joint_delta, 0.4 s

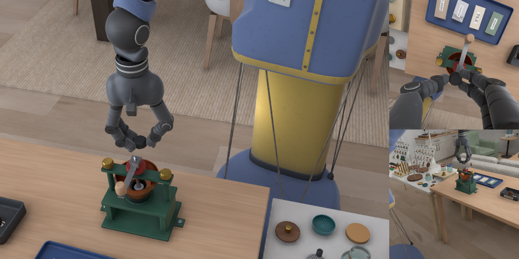R joints 136 28 -134 111 -58 31 -127, 725 -177 253, 0 0 -100, 37 -93 0, 19, tips 0 -21 176, 15 20 177, -15 20 177. Torso joints 581. Camera 1332 227 925, -68 -31 -67, -41 91 0

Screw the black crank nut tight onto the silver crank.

R469519533483457483240485t500510497i500492497m500493497
